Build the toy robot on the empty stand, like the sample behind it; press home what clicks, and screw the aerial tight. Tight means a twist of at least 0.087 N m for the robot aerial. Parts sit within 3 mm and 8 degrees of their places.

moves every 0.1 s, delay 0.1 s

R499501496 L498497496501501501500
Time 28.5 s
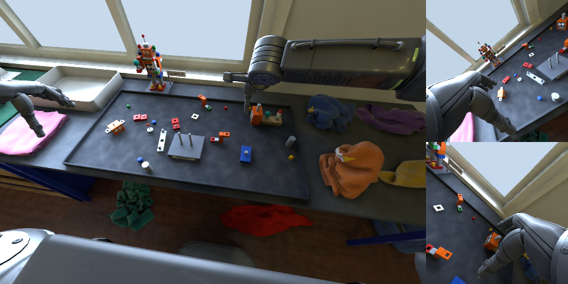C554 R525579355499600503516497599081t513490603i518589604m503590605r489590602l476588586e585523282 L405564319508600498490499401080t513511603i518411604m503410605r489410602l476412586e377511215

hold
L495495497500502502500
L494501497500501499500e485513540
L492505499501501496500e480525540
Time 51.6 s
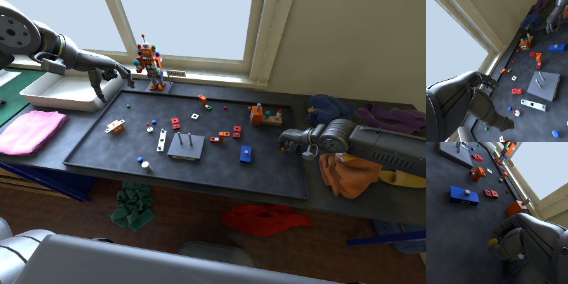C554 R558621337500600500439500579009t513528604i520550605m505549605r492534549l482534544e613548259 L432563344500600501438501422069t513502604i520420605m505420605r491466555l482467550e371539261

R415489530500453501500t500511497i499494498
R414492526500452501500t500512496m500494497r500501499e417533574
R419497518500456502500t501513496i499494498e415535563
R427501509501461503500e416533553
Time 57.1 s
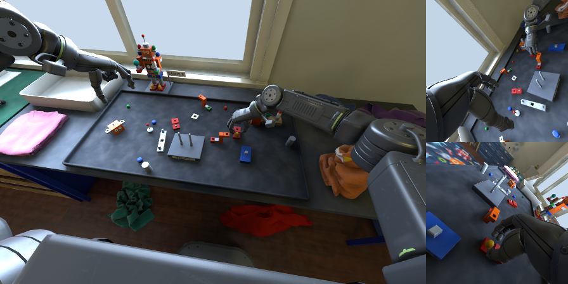C554 R522622357498600500401498516025t512520605i520558605m505558605r492533555l482533550e582560286 L432563344500600501438501422069t513502604i520420605m505420605r491466555l482467550e371539260

Rt500504500i500499501m500498501
Rt500506500i500497501m500496501
Ri500496500m500495500
Rt500506500i500493500m500494500
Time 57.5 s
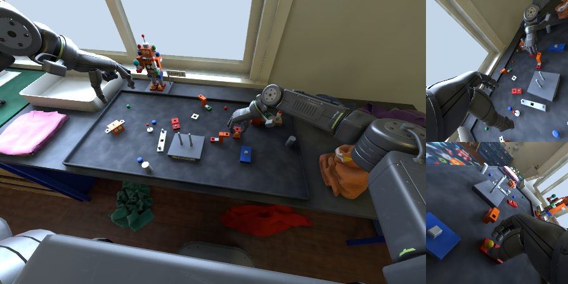C554 R522622357498600500401498516017t512525605i520555606m505555606r492534555l482533550e582560286 L432563344500600501438501422069t513502604i520420605m505420605r491466555l482467550e371539260

Rt500506500i500494500m500494500
Ri500494500m500495500
Rt500505499i499497499m500497499
Rt501513495i499493497m499493497r500501498l500500499
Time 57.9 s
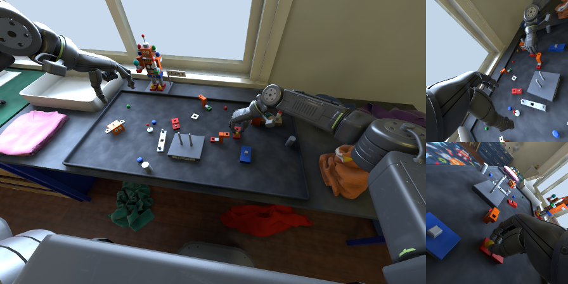C554 R522622357498600500401498516005t513531605i520548605m505549605r492534555l482533550e582560286 L432563344500600501438501422069t513502604i520420605m505420605r491466555l482467550e371539260

Rt500501500i500499500m500499500r499500500l500499500
R478497477r500500501
R478499477t500496501i500502501m500501501r500500501l500500501
R478503476t500497500m500501500
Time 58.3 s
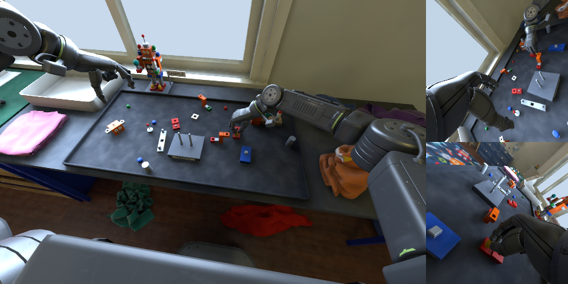C554 R522622357498600500401498516001t513533604i520547605m505547605r492534555l482532550e582560286 L432563344500600501438501422069t513502604i520420605m505420605r491466555l482467550e371539260

R478505476t500498500
R478507476t500497501
R478507476
R477506476i500499500
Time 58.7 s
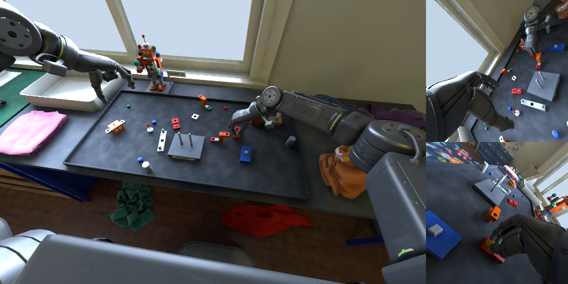C554 R522624357498600500401498516006t512530605i520548605m505548604r492534555l482533550e582561287 L432563344500600501438501422069t513502604i520420605m505420605r491466555l482467550e371539261

Rm500499501
hold
Rt501502500i500498500m500500502
Rt501503500
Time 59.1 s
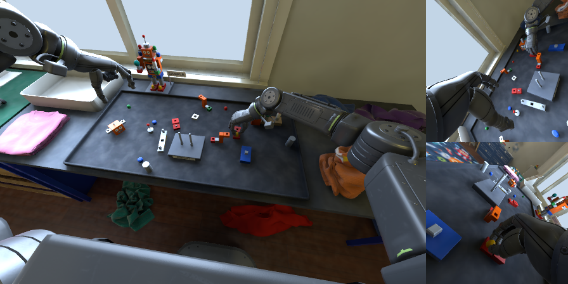C554 R522624358498600500401498516006t512529605i520548605m505547604r492534555l482533550e582561287 L432563345500600501438501422069t513502604i520420605m505420605r491466555l482467550e371539261

Rm501501503
R479503476t501504499i499498500 L502499499
R478500476t502505499m501501503 L507497500500499500500
R478497475498490500500m500501503 L515496501500498500500
R478495475t501505499i499497499 L531501504500495499500
